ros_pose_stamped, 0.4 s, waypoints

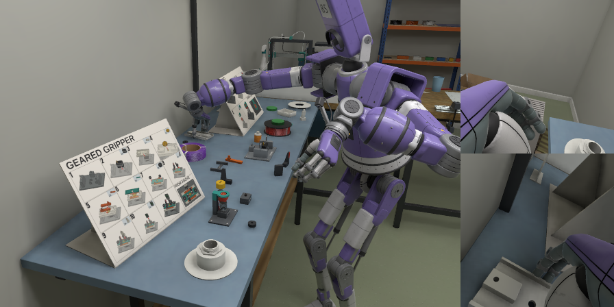R 494 -543 20, 7 -9 -99, -78 -63 0, 65, tips 15 7 124, 23 87 125, 6 87 125, -10 41 57. L 500 371 225, 67 -24 -71, -34 -94 0, 37, tips 15 -21 124, 24 -72 125, 6 -73 125, -10 -40 66. Base. Camera 996 1139 657, -34 -86 -39, -93 37 0
right_pose: {position: {x: 0.4938, y: -0.5430, z: 0.0197}, orientation: {x: 0.901, y: -0.431, z: 0.053, w: 0.027}}
right_gripper: {position: 0.0647}
right_thumb: {thumb_x: 0.0149, thumb_y: 0.0073, thumb_z: 0.1242}
right_index: {index_x: 0.0234, index_y: 0.0869, index_z: 0.1255}
right_middle: {middle_x: 0.0059, middle_y: 0.0870, middle_z: 0.1248}
right_ring: {ring_x: -0.0099, ring_y: 0.0412, ring_z: 0.0570}
left_pose: {position: {x: 0.4996, y: 0.3712, z: 0.2250}, orientation: {x: 0.909, y: -0.161, z: 0.378, w: 0.066}}
left_gripper: {position: 0.0370}
left_thumb: {thumb_x: 0.0153, thumb_y: -0.0205, thumb_z: 0.1245}
left_index: {index_x: 0.0239, index_y: -0.0722, index_z: 0.1252}
left_middle: {middle_x: 0.0063, middle_y: -0.0729, middle_z: 0.1249}
left_ring: {ring_x: -0.0097, ring_y: -0.0402, ring_z: 0.0659}
base: {forward: 0.0000, left: 0.0000, turn_left: 0.000}

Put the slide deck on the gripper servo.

right_pose: {position: {x: 0.4948, y: -0.5218, z: 0.0589}, orientation: {x: 0.919, y: -0.389, z: 0.056, w: 0.024}}
right_gripper: {position: 0.0498}
right_thumb: {thumb_x: 0.0159, thumb_y: 0.0293, thumb_z: 0.1222}
right_index: {index_x: 0.0226, index_y: 0.0754, index_z: 0.1252}
right_middle: {middle_x: 0.0061, middle_y: 0.0768, middle_z: 0.1236}
right_ring: {ring_x: -0.0099, ring_y: 0.0425, ring_z: 0.0558}
left_pose: {position: {x: 0.4993, y: 0.3714, z: 0.2253}, orientation: {x: 0.909, y: -0.161, z: 0.378, w: 0.066}}
left_thumb: {thumb_x: 0.0154, thumb_y: -0.0208, thumb_z: 0.1237}
left_ring: {ring_x: -0.0098, ring_y: -0.0406, ring_z: 0.0661}
base: {forward: -0.0001, left: 0.0001, turn_left: 0.000}
